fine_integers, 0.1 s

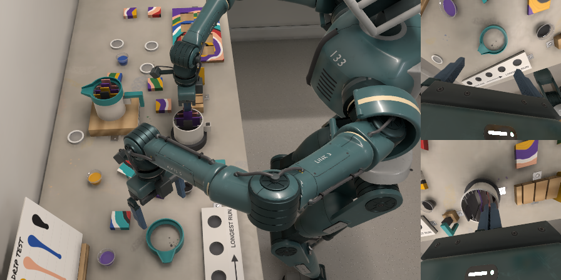R 481 -35 907, 1 0 -100, 13 -99 0, 2. L 499 328 967, -13 18 -98, -65 -76 -5, 110. Base. Camera 345 828 1887, 5 -61 -79, -100 -8 0
48112,-3497,90716,-31306,-2122,-97,173,49898,32780,96665,-28259,10291,2740,11000,0,0,0

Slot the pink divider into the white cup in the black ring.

48111,-3514,90616,-31305,-2118,-80,873,49915,32776,96656,-28260,10293,2745,11000,0,0,1
